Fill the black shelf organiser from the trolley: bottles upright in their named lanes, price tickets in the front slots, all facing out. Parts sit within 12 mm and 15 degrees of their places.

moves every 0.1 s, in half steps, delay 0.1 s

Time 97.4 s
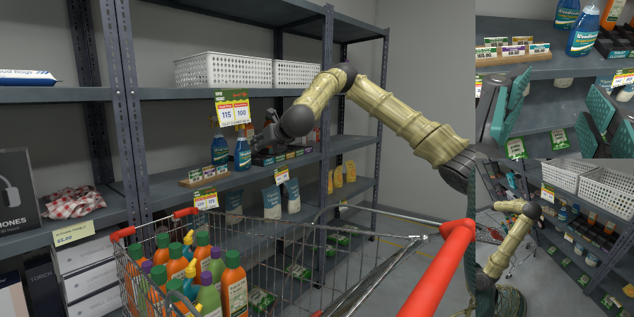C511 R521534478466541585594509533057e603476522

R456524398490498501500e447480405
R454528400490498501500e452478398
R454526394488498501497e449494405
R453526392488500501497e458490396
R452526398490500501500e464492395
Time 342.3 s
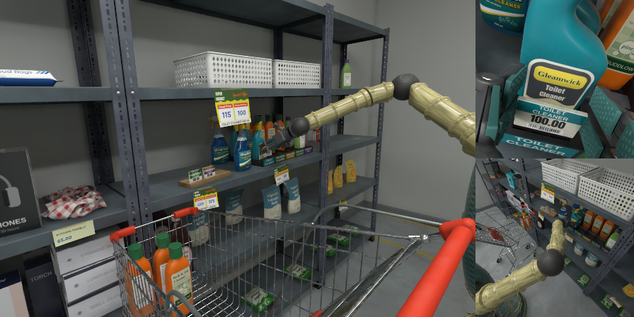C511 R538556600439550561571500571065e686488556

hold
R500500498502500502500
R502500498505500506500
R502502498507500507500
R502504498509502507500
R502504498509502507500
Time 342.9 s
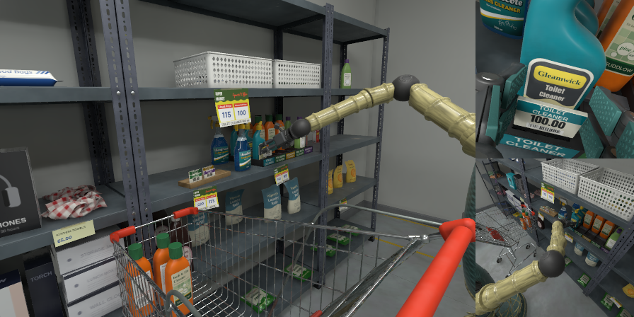C511 R538556599437546563571501571065e687489558

R502504496509500507500
R504506496507500507500
R504506498507500507500
R500506498505500506500
R500508498
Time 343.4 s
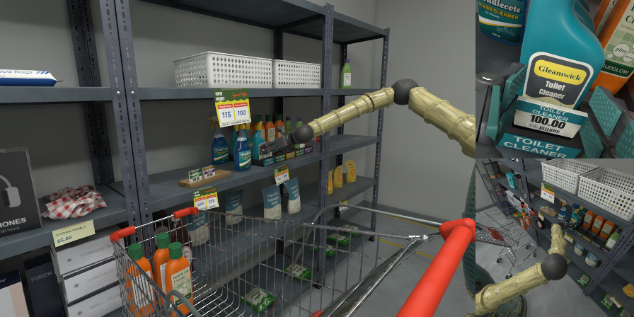C511 R539558599435537566571500570065e688493560

R500510498
R500514498
R500518500500500498500
R498502500500500500500
hold
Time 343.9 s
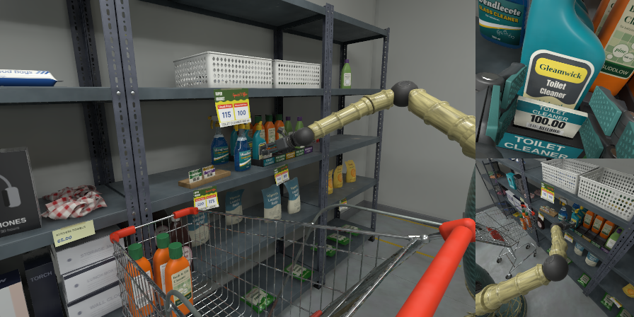C511 R539558598434534567572501570065e688495561

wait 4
R500504500
hold
R500506500
hold
hold
R500508500
R498508500
R498508502
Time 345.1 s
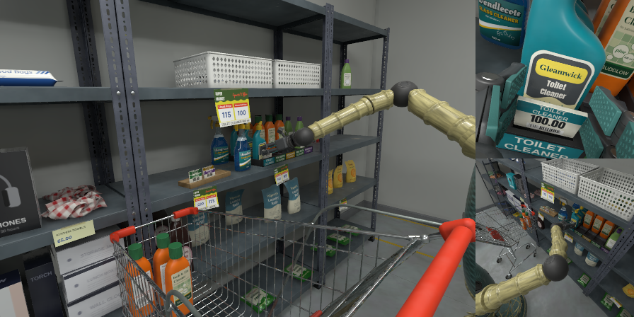C511 R539558598434534567572501570065e688495561

R500508502
hold
R502506502
hold
R502508500
R500508498
hold
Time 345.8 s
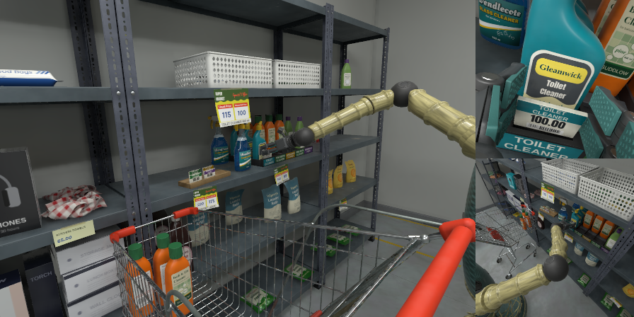C511 R539558598434534567572501570065e689496562

R498506498
R496508498
hold
R494506501
R494508503
R498508504
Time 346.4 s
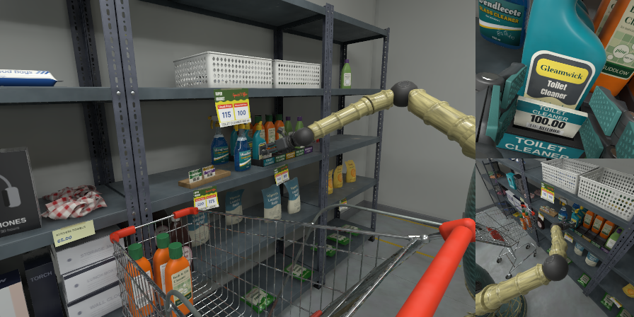C511 R538558598434534567572501570065e688495561

R500508504
R503508506
R503508508
R505508508
R506508503
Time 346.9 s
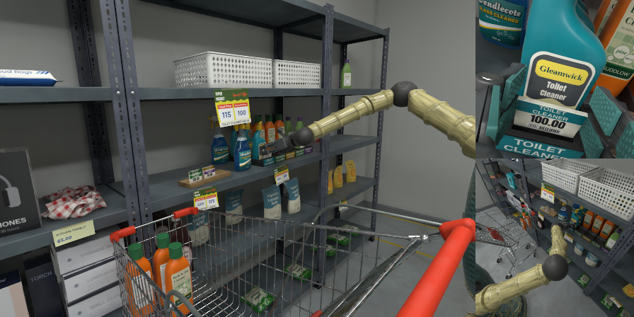C511 R538558599434534567571501570065e688496561

R506508501
hold
R502506498
R502506496
R501508494
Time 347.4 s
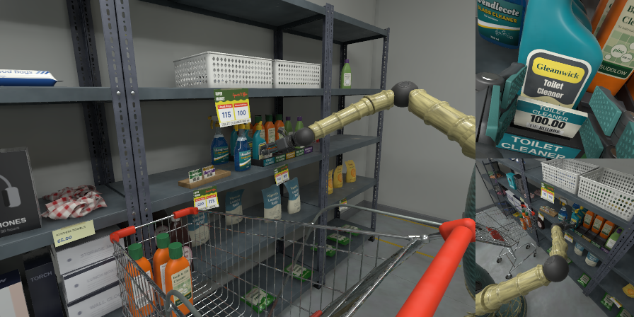C511 R539558599434534567571501570065e689496562

R499508494
R497506494
R496506496
R494506497
R498506498
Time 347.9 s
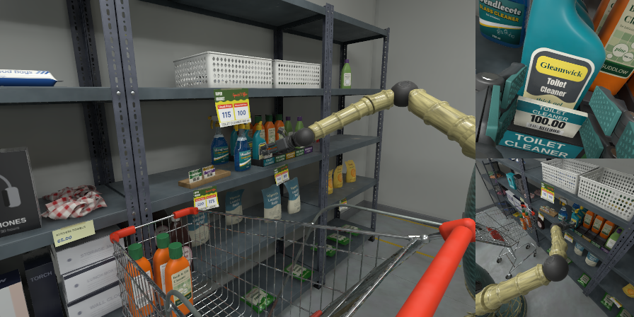C511 R539559598434534567572500570065e689495561

R502502500
hold
R502502500500500498500
R500504498
R500506498
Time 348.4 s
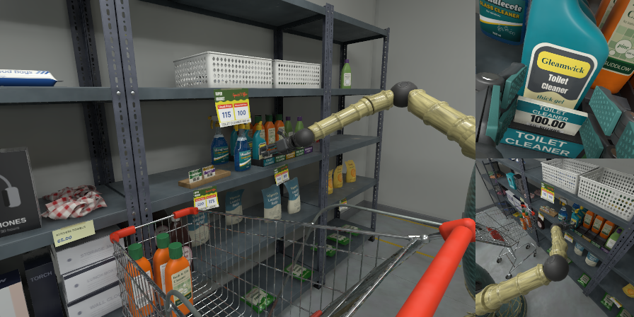C511 R539560598434535567571500570065e688496562

R500506498
R500506500
R500504498
R500506498
R500508498500498500500
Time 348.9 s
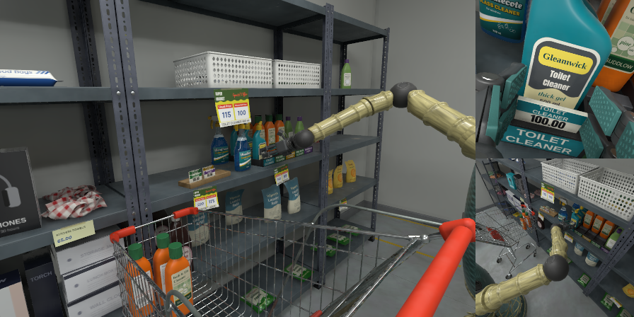C511 R539561598434535567571500570065e688496562

R500508500
hold
R500508500500500500500
hold
hold
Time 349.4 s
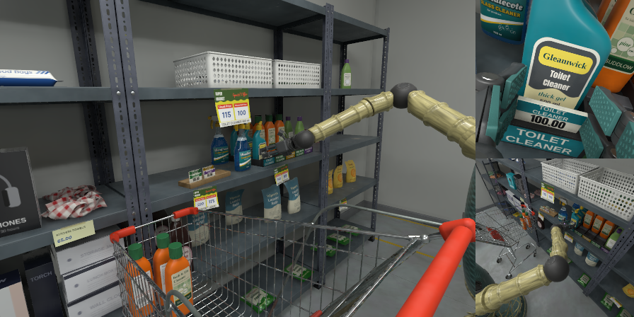C511 R539561598434533567571501570065e688497562

hold
R500500500500500500500
hold
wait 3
R498500498500500500510
R498500498500500500508
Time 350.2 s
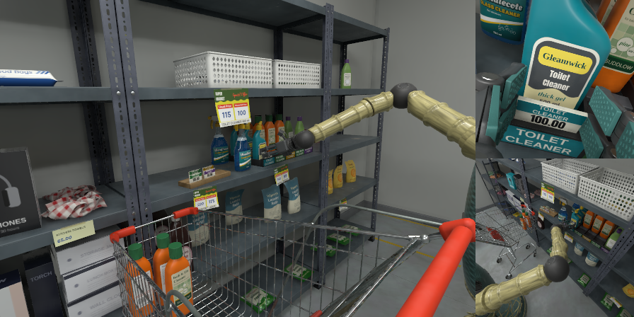C511 R539561598434533567571501570065e689497562

hold
R500500500
R502498498
R509498489
R520494478
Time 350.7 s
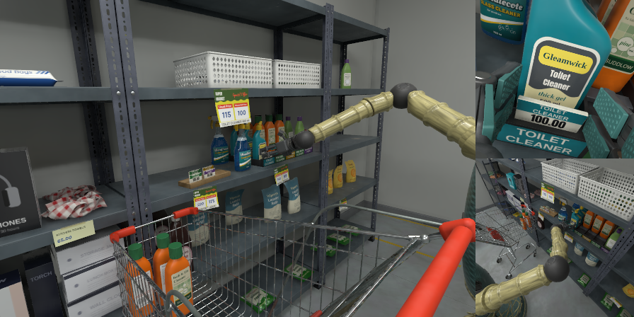C511 R539561598434533567571501570073e689497562

R540488460
R555480444
R562478438
R558478438
R544486454
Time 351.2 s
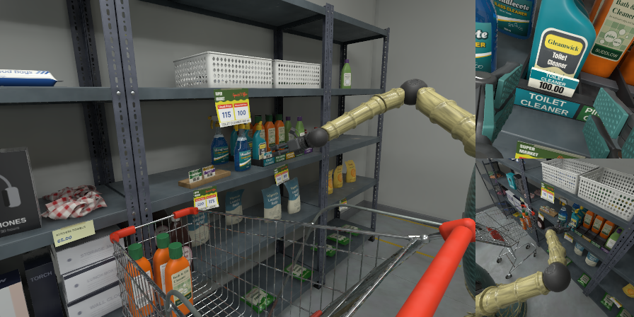C511 R552558585433533567571501570073e699494562

R527492471
R511496489
R502498496
hold
hold
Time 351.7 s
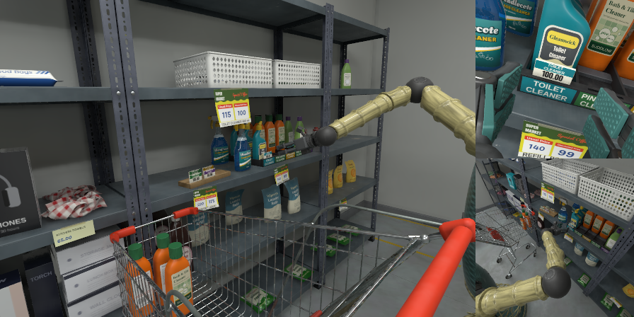C511 R558556579433533567571501570073e705492562

hold
R485500487
R467502473498498498500
R441506451496498496500
R421506433495498494500
